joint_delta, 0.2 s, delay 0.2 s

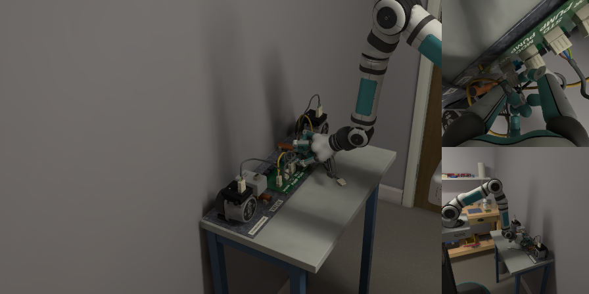R joints 14 54 119 -19 -50 6, 652 -79 52, 83 5 -55, 56 -2 83, 39, tips 0 28 99, 16 -1 142, 16 22 108, -16 22 108, -17 -6 144. Torso joints 806. Base. Camera -17 1241 1010, 52 -68 -52, -82 -56 -9

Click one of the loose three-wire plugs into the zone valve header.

R491526505538433450501t500500500i488497495m500500500r500501501l513503493 B500500500
